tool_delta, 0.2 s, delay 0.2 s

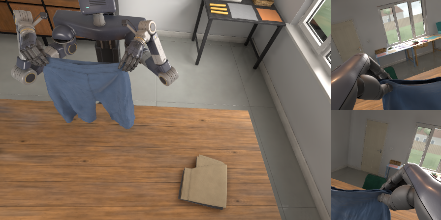R -462 712 737, 54 74 -41, 2 -50 -86, 0, tips 17 39 125, 21 53 126, 4 48 126, -12 47 122, -28 49 109. L -123 711 744, -46 76 -45, -2 50 87, 0, tips 14 -41 125, 22 -53 126, 2 -48 126, -13 -47 122, -28 -49 110. Base. Camera 2044, 9 81 58, 99 -12 0

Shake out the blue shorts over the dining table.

R488489518t504546472i497471485m501487492r500500500l500500500 L488513517500500500500t507456473i497527486m503514492r500500500l500500500 B500500500
